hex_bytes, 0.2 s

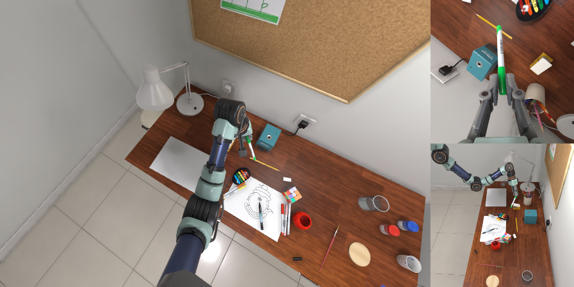R 131 593 258, 39 92 7, -92 39 -7, 12. Base. Camera 1580, 0 93 36, 100 0 0

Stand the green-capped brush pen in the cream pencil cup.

6478206ED7E86D4AA9EDF800800800
